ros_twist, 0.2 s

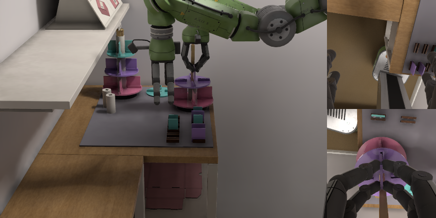R 424 -120 171, 3 -3 -100, 95 31 2, 0, tips 18 -7 146, 18 7 146, -18 7 147, -18 -7 146. L 431 301 232, 0 0 -100, 30 -95 0, 126, tips 18 74 147, 18 -74 147, -18 -74 147, -18 74 147. Base. Camera 88 1607 721, 23 -90 -37, -97 -25 -1

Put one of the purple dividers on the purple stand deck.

right_twist: {linear: {x: 0.010, y: -0.008, z: -0.039}, angular: {x: 0.00, y: 0.00, z: 0.02}}
right_gripper: {position: 0.000}
right_thumb: {thumb_x: 0.000, thumb_y: 0.000, thumb_z: 0.000}
right_index: {index_x: 0.000, index_y: 0.000, index_z: 0.000}
right_middle: {middle_x: 0.000, middle_y: 0.000, middle_z: 0.000}
right_ring: {ring_x: 0.000, ring_y: 0.000, ring_z: 0.000}
left_twist: {linear: {x: 0.000, y: 0.000, z: 0.000}, angular: {x: 0.00, y: 0.00, z: 0.00}}
left_gripper: {position: 0.126}
left_thumb: {thumb_x: 0.000, thumb_y: 0.000, thumb_z: 0.000}
left_index: {index_x: 0.000, index_y: 0.000, index_z: 0.000}
left_middle: {middle_x: 0.000, middle_y: 0.000, middle_z: 0.000}
left_ring: {ring_x: 0.000, ring_y: 0.000, ring_z: 0.000}
cmd_vel: {linear: {x: 0.000, y: 0.000}, angular: {z: 0.00}}
